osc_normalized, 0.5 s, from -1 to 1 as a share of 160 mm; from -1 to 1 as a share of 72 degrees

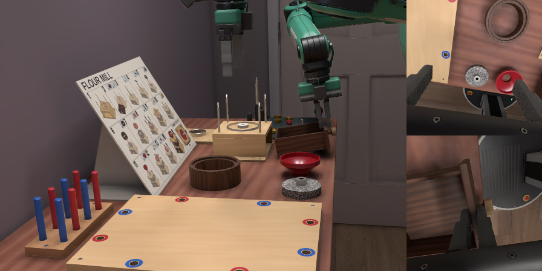R 345 -70 885, -15 -1 -99, -99 -6 15, 9. L 530 279 1098, 0 0 -100, 0 -100 0, 110. Base. Camera 317 1379 1253, 24 -93 -26, -97 -24 -6

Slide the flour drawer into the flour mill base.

[0.060, 0.003, 0.004, 0.000, 0.000, 0.000, 1.00, 0.000, 0.000, 0.000, 0.000, 0.000, 0.000, -1.00, 0.000, 0.000, 0.000]
